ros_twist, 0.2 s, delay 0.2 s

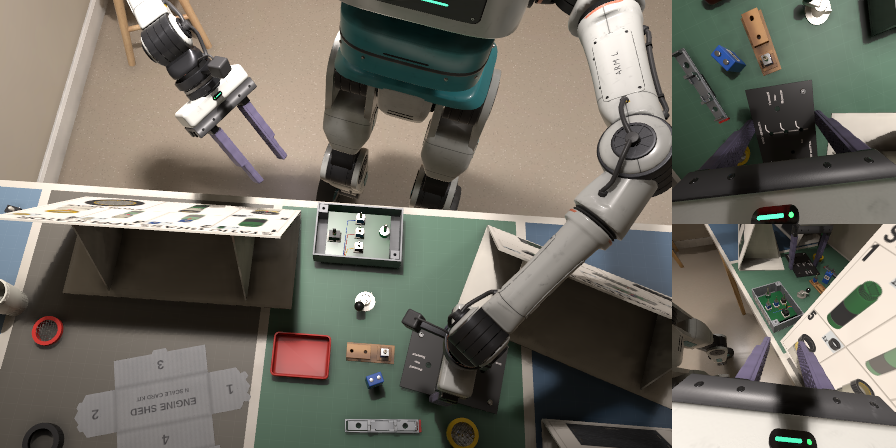R 378 -178 125, 26 64 -72, 93 -38 0, 50. L 595 217 16, 0 0 -100, -100 -4 0, 111. Base. Camera 785 84 1023, -35 -12 -93, -31 95 0

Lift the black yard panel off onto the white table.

right_twist: {linear: {x: 0.000, y: 0.000, z: 0.000}, angular: {x: 0.00, y: 0.00, z: 0.00}}
right_gripper: {position: 0.050}
left_twist: {linear: {x: 0.000, y: 0.000, z: 0.000}, angular: {x: 0.00, y: 0.00, z: 0.00}}
left_gripper: {position: 0.124}
cmd_vel: {linear: {x: 0.000, y: 0.000}, angular: {z: 0.00}}
